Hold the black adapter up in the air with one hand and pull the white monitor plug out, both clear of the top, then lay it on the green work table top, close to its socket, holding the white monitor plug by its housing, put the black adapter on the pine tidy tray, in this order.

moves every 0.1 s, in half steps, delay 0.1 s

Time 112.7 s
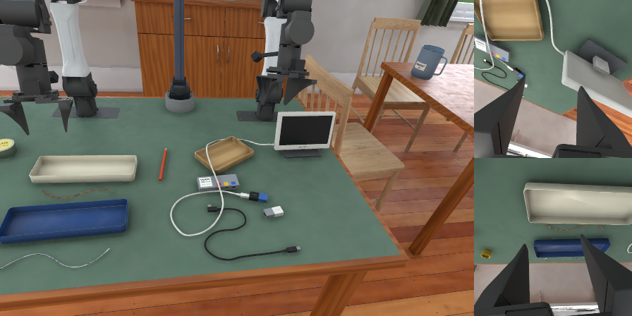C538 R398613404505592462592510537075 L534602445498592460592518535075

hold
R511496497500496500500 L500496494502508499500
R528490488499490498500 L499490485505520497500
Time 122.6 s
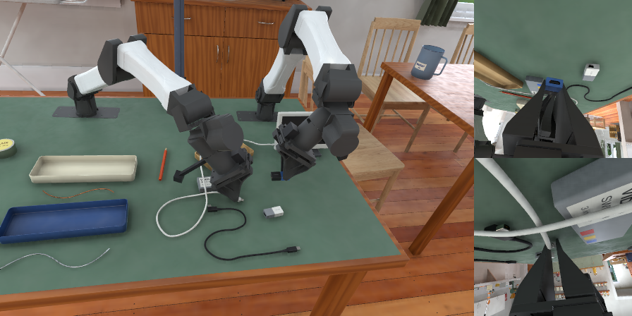C538 R515639388566575493506504600010 L539626395444582495504496400021

R501524504
hold
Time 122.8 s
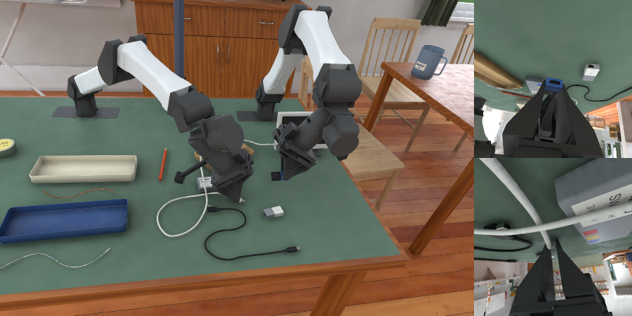C538 R516638387567574493506505600010 L539626395444582495504496400021

hold
R500500500500500500500
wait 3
R501502502500500500514
hold
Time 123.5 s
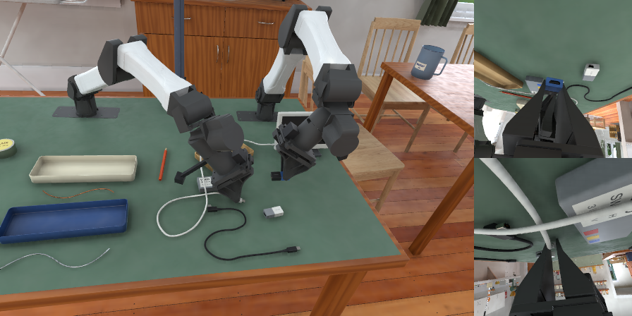C538 R516638387567574493506505600010 L539626395444582495504496400021

hold
hold
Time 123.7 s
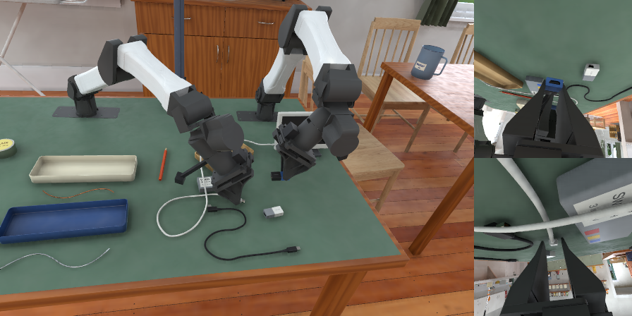C538 R516638387567574492506505600024 L539626395444582495504496400021

R497500503501500502500
R490496506503500505500
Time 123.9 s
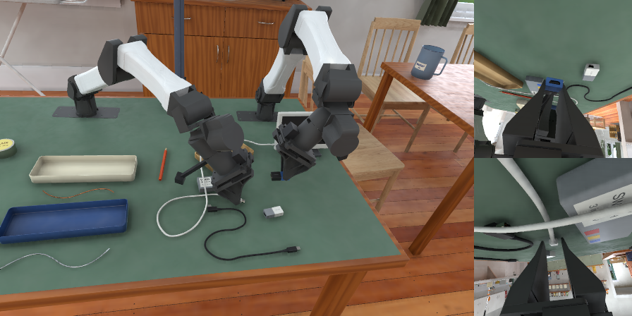C538 R516638387567574492506505600024 L539626395444582495504496400021

R482482508 L496498501
R465454508501504502500 L483490512
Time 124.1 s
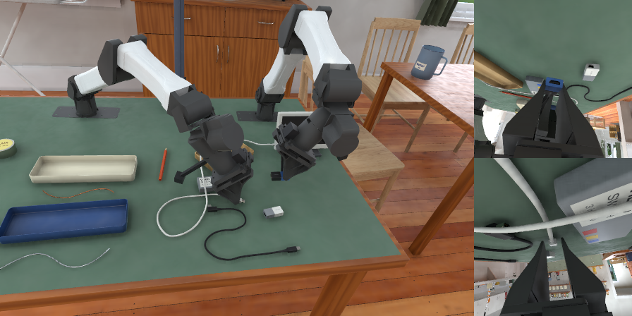C538 R515638387566575493506504600024 L539626395444582495504496400021

R445426505500510502500 L462482530498504500500
R426410500500516502500 L436474550498510500500
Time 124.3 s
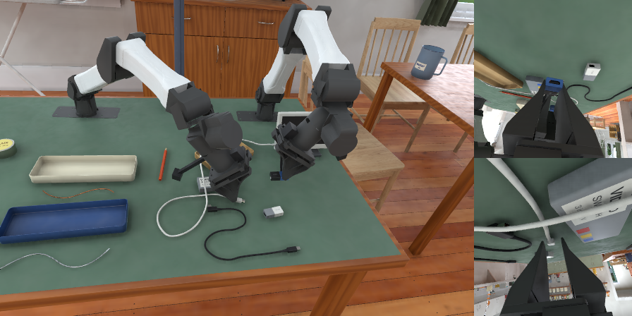C538 R512636388565576493506503600024 L538625396444582495504496400021

R413414495499520504500 L416474564498516501500
R402430494501522504500 L404482573497520503500
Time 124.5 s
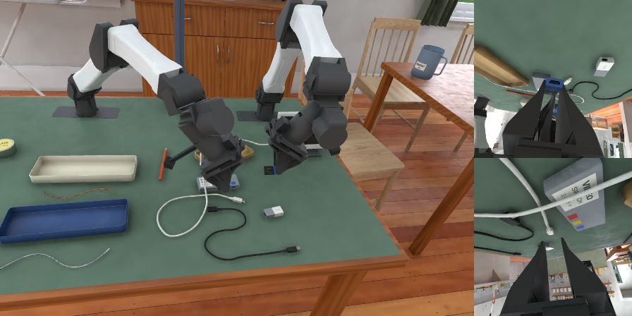C538 R506628389564576490511503599024 L533623400443582496501496400021

R398446497502524507500 L403496575497522505500
R397458501504526507500 L407510576497524505500
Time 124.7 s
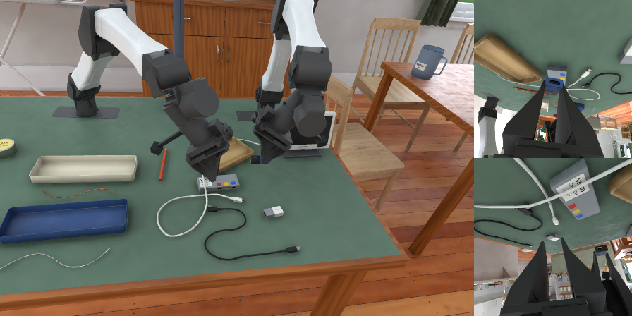C538 R497621388562577486518504598024 L524621407442582499495495400021

R403466501502526507500 L412522573497524503500
R416474500502522507500 L422534565499520504500
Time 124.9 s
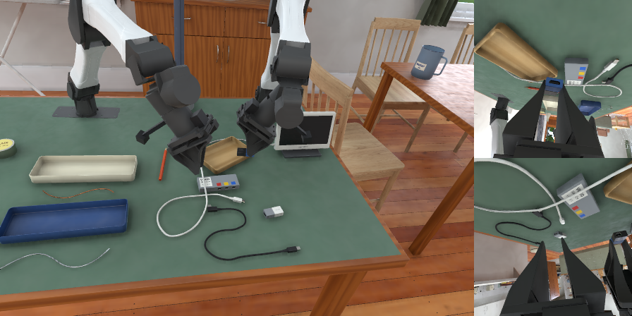C538 R488617387559578482526503597024 L515622414441581503487494401021

R432478500500518506500 L433544553499518504500
R453484499501514504500 L449552539499514504500
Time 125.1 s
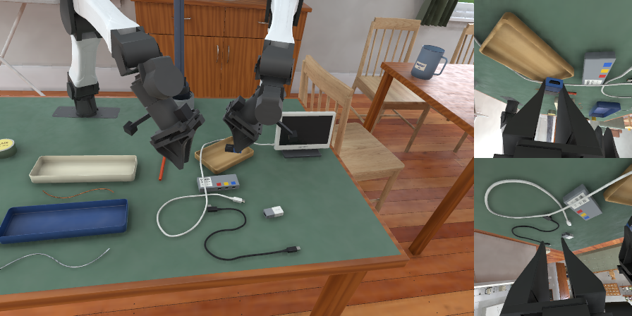C538 R479615387556580478533503594024 L507625420441580507480493402021

R467488500 L465554526497510503500
R484494500500506500500 L480550516
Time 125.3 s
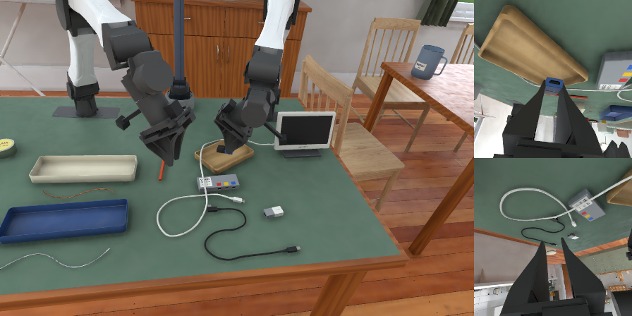C538 R476613387554581476536504593024 L503629423441580509476493403021

L489542510500504502500
R494496499500502500500 L492532506
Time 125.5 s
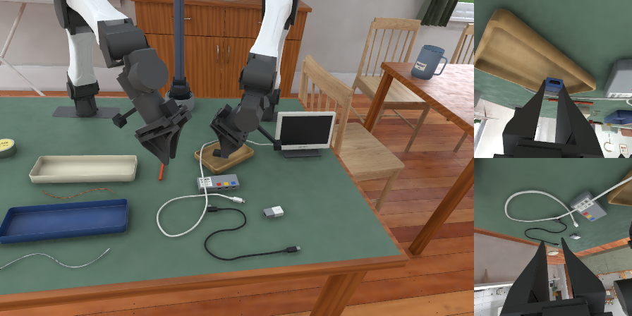C538 R473613387553581475538504592024 L500635425440579510473492404021

R494496499 L495522505
hold
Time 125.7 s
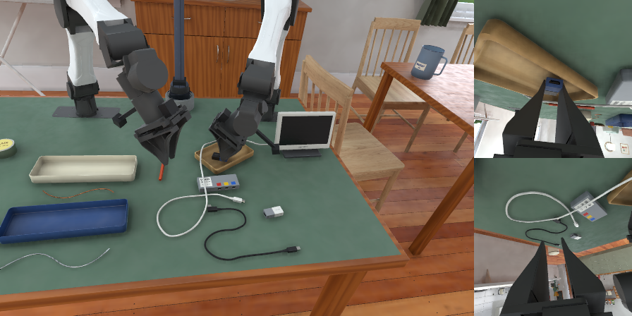C538 R473613387553581475539503592024 L499637426440579510473491404021

hold
L497514505502502500510
L497512505502502500515
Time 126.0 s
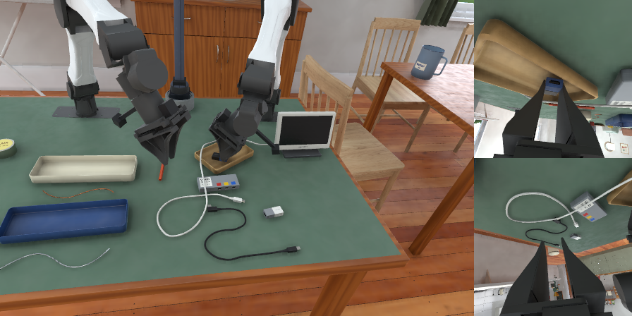C538 R473613387553581475539503592024 L499638426440579510473492404021

hold
L497510505
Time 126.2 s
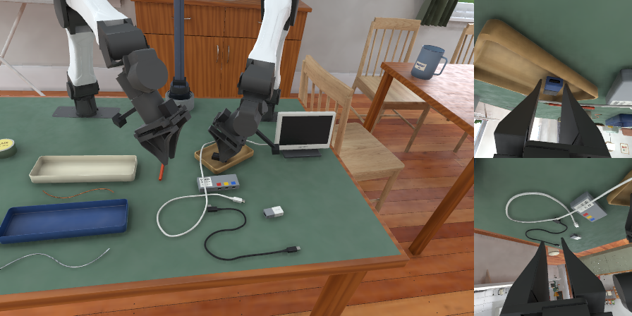C538 R473613387553581475539503592024 L499637426440579510473491404036

L499494506
L503474505
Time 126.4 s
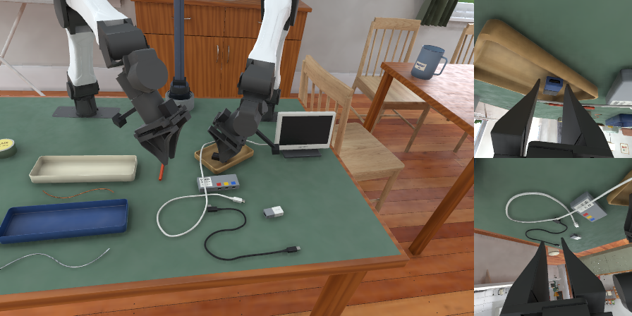C538 R473613387553581475539503592024 L499637426440579510473491404036

L511440499
L519410490
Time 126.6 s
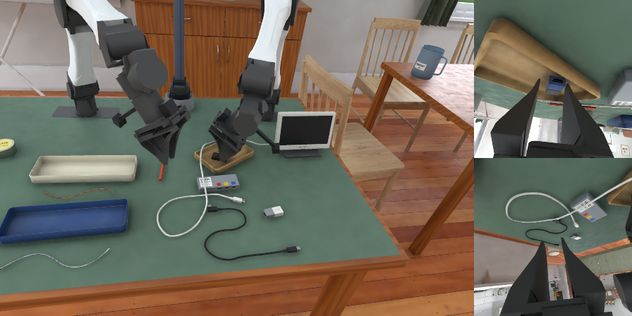C538 R473613387553581475539503592024 L500636427440579512473494404036

L531398483
L539408485
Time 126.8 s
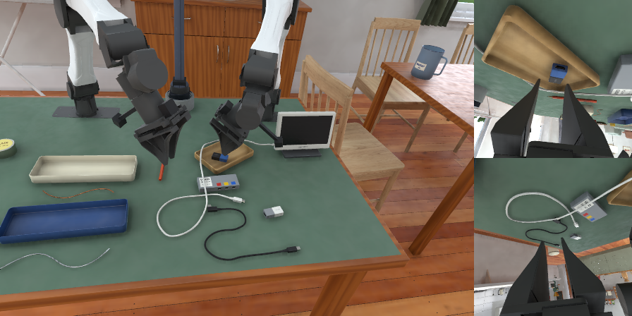C538 R473613387553581475539503592024 L502629426440579512472494404036

L535432490
L526454494
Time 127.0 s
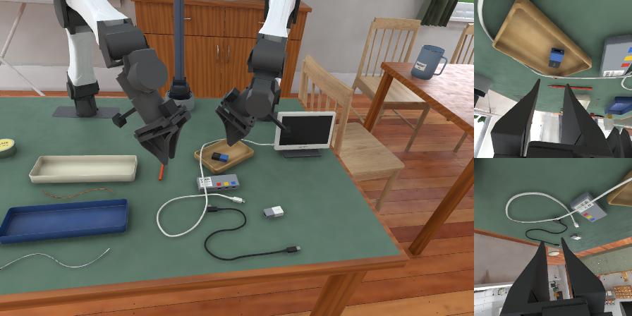C538 R473613387553581475539503592024 L505620424440579511472493404036

L513474497
hold
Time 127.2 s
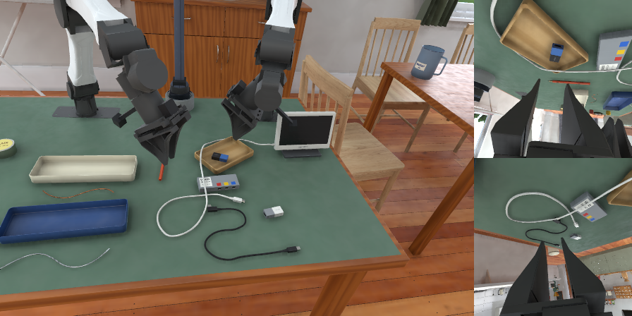C538 R473613387553581475539503592024 L508616424440579512472493404036

hold
L499496498
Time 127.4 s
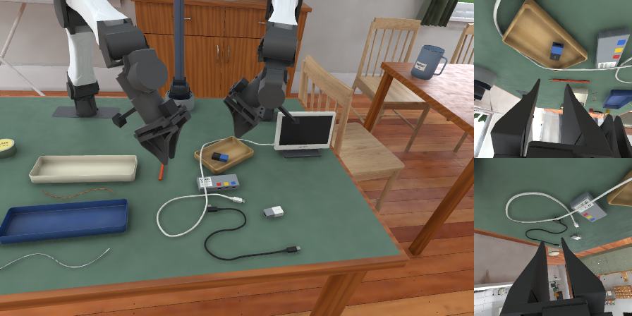C538 R473613387553581475539503592024 L509615424440579511472493404036

hold
hold
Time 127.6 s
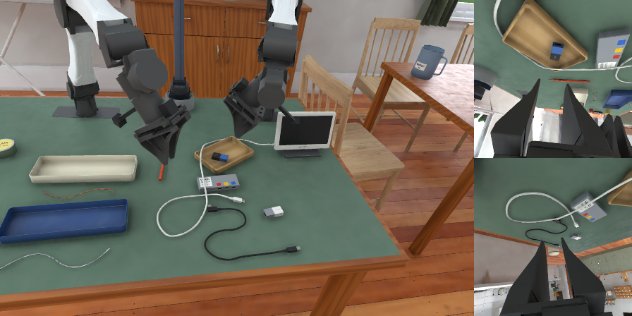C538 R473613387553581475539503592024 L509615424440579512472493404036

hold
hold
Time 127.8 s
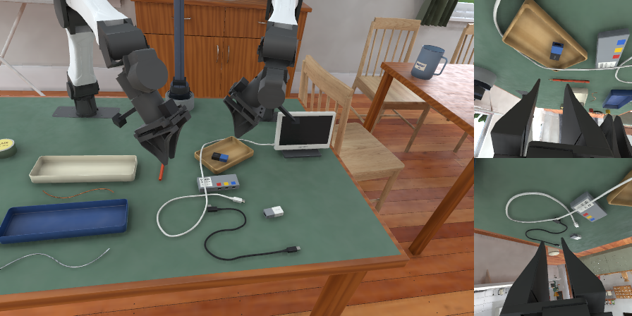C538 R473613387553581475539503592024 L509615424440579511472493404036

hold
hold
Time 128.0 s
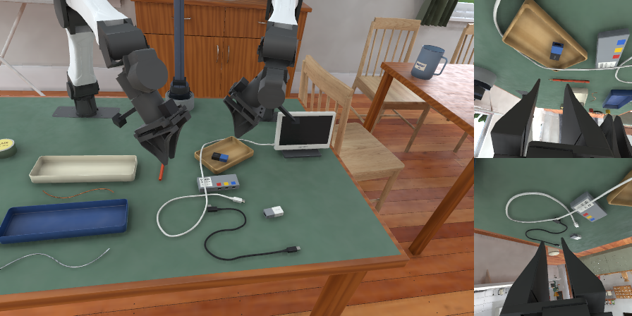C538 R473613387553581475539503592024 L509615424440579511472493404036

done
